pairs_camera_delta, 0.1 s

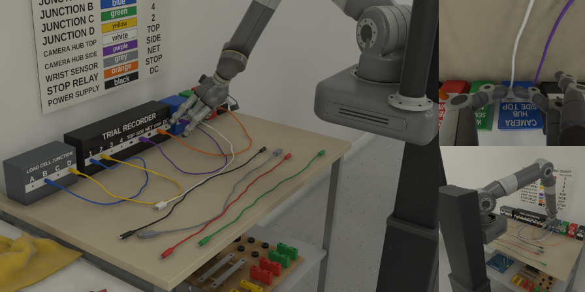R -76 -90 1991, -44 69 57, -57 27 -78, 9, tips 0 -19 158, 30 94 176, 0 13 160, -30 108 171. Base. Camera 761, 3 -92 -40

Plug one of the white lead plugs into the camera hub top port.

position x=-4 y=-1 z=+2 rotation rx=+0.4 ry=-1.8 rz=-0.3 grip=-9 thumb thumb_x=+0 thumb_y=+6 thumb_z=-4 index index_x=+0 index_y=+0 index_z=+0 middle middle_x=+0 middle_y=-10 middle_z=-5 ring ring_x=+0 ring_y=+0 ring_z=+0
